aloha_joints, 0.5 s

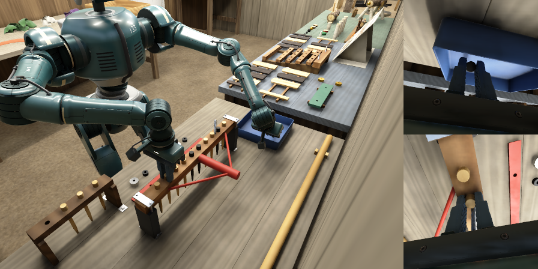R joints 95 31 -103 85 -85 80 -47, 520 -146 157, 0 0 -100, -99 -17 -1, 14. L joints 81 24 -115 52 71 -89 -45, 562 366 48, -11 64 -76, -99 -17 -1, 14. Torso joints 382. Base. Camera 953 -438 702, -56 56 -61, 71 70 -1
[1.414, 0.412, -2.015, 0.903, 1.231, -1.556, -0.783, 0.13, 1.655, 0.539, -1.797, 1.481, -1.482, 1.390, -0.814, 0.13, 0.382, 0.000, 0.000, 0.000]

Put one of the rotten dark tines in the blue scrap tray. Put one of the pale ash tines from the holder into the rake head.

[1.414, 0.413, -2.014, 0.904, 1.232, -1.556, -0.783, 0.25, 1.654, 0.539, -1.797, 1.482, -1.484, 1.388, -0.812, 0.25, 0.382, 0.000, 0.000, 0.000]
